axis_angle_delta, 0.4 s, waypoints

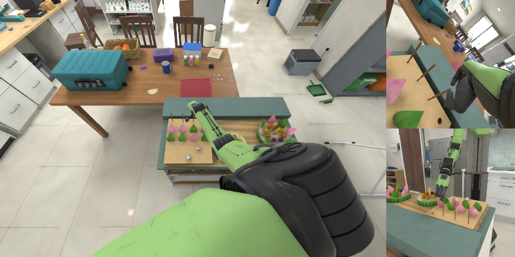R 634 -317 143, 10 -21 -97, 99 -5 11, 8, tips 17 31 106, 18 64 108, 6 44 74, -10 40 66. Base. Head -28 58. Camera 111 -33 896, 47 -25 -85, -47 -88 0

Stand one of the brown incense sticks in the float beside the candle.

position: 0.1 0.0 -1.7; rotation: -0.20 -0.12 -0.97 0.6; thumb: 0.0 0.0 0.0; index: 0.0 0.0 -0.1; middle: 0.0 0.0 -0.1; ring: 0.0 0.0 -0.1
base: 0.0 0.0 0.0
